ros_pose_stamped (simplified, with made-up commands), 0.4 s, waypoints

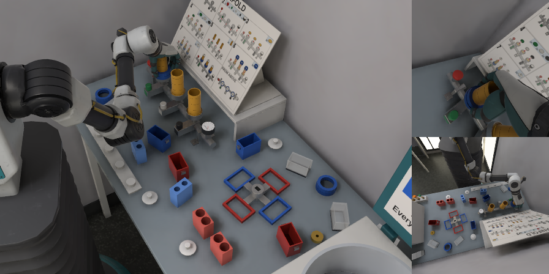R 527 -452 111, 0 1 -100, 75 -66 0, 52, tips 15 13 124, 22 81 125, 3 80 125, -12 73 122, -28 76 109. Base. Camera -772 -390 1186, 66 -11 -74, -16 -99 0
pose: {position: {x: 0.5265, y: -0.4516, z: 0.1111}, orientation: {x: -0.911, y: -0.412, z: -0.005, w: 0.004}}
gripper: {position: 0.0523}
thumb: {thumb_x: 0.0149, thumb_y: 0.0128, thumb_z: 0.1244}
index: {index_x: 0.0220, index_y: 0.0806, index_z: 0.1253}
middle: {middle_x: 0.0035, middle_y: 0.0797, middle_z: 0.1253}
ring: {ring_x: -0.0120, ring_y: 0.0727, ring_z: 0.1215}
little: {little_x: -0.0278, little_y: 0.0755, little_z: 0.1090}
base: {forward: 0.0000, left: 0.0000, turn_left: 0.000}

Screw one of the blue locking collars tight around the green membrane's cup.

pose: {position: {x: 0.5265, y: -0.4514, z: 0.1116}, orientation: {x: -1.000, y: 0.028, z: -0.002, w: 0.000}}
gripper: {position: 0.0381}
thumb: {thumb_x: 0.0160, thumb_y: 0.0297, thumb_z: 0.1224}
index: {index_x: 0.0212, index_y: 0.0676, index_z: 0.1235}
middle: {middle_x: 0.0038, middle_y: 0.0715, middle_z: 0.1236}
ring: {ring_x: -0.0121, ring_y: 0.0731, ring_z: 0.1215}
little: {little_x: -0.0277, little_y: 0.0756, little_z: 0.1091}
base: {forward: 0.0000, left: 0.0001, turn_left: 0.000}
